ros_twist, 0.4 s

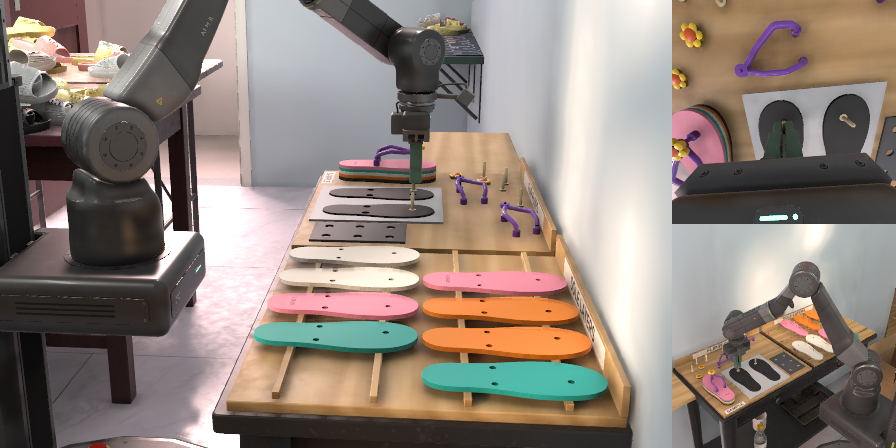R 523 285 54, 0 0 -100, 0 -100 0, 4. Base. Camera 531 -1320 459, -9 95 -30, 100 9 -1

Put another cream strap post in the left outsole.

twist: {linear: {x: 0.000, y: 0.000, z: -0.018}, angular: {x: 0.00, y: 0.00, z: 0.00}}
gripper: {position: 0.000}
cmd_vel: {linear: {x: 0.000, y: 0.000}, angular: {z: 0.000}}
